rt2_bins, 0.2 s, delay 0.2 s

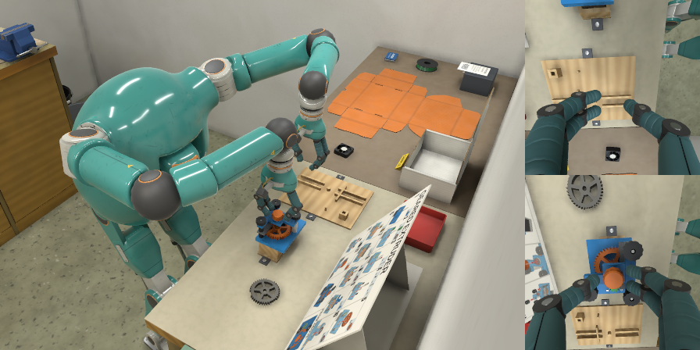R 467 5 978, 0 1 -100, -99 -11 0, 34, tips 0 -26 145, 12 25 146, -12 25 146. L 415 217 986, 0 0 -100, -100 -1 0, 29, tips 0 24 145, 12 -23 147, -12 -23 146. Base. Camera 937 -683 1783, -46 62 -64, 80 61 1

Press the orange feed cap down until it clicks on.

0 118 127 131 128 128 128 187 128 128 128 128 128 128 128 128 128 128 128 128 128 128 128 196 128 128 128 128 128 128 128 128 128 128 128 128
